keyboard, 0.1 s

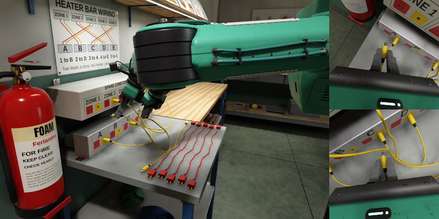R -79 314 909, -37 86 35, 68 -1 74, 13. L -159 249 729, -50 87 1, 1 0 100, 12. Base. Camera 424, 1 30 95, 100 -3 0

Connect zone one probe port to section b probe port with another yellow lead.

R> a13 f12 s13 q4 x13 L> a7 r3 w9 e4 x12
